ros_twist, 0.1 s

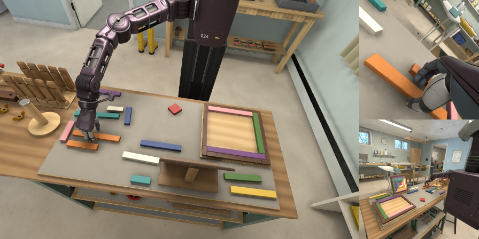R 626 -425 40, 0 0 -100, 100 -1 0, 31, tips 13 17 105, 20 62 105, 5 62 105, -8 34 55, -18 33 50. Base. Camera 957 -102 665, -59 1 -81, -11 99 9

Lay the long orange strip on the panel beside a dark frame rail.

twist: {linear: {x: 0.002, y: -0.003, z: -0.019}, angular: {x: 0.00, y: 0.00, z: 0.00}}
gripper: {position: 0.032}
thumb: {thumb_x: 0.000, thumb_y: 0.000, thumb_z: 0.000}
index: {index_x: 0.000, index_y: 0.000, index_z: 0.000}
middle: {middle_x: 0.000, middle_y: 0.000, middle_z: 0.000}
ring: {ring_x: 0.000, ring_y: 0.000, ring_z: 0.000}
little: {little_x: 0.000, little_y: 0.000, little_z: 0.000}
cmd_vel: {linear: {x: 0.000, y: 0.000}, angular: {z: 0.00}}
